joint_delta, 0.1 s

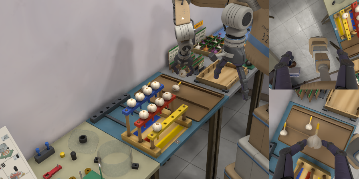R joints 101 43 -132 117 -79 -6 25, 265 -429 173, -17 -36 -92, -73 67 -13, 35, tips 0 -26 145, 0 26 146. L joints 133 0 -116 80 -73 46 -103, 399 92 430, 0 0 -100, 0 -100 0, 126, tips 0 75 146, 0 -74 147. Torso joints 633. Base. Camera 989 771 994, -29 -79 -54, -91 40 -8

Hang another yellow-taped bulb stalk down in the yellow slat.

R561485521555514495633485t500511497i500484496 L498500501502501496503500 T502 B500500500
